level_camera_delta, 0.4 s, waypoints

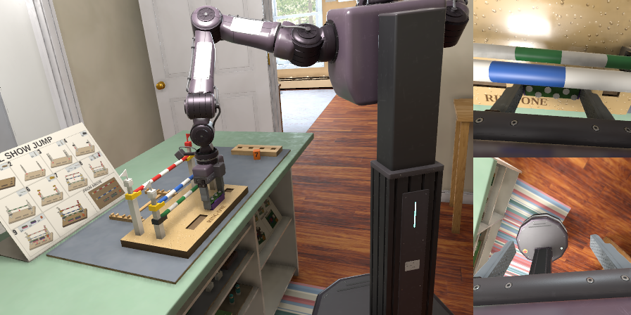R 487 280 1607, 0 100 0, 99 0 15, 110. L -126 512 1064, 3 100 -1, 42 0 91, 79. Base. Camera 1379, -4 34 94, 99 11 0

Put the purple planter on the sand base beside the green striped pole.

R499500500 L500500500500500500513 B500500500
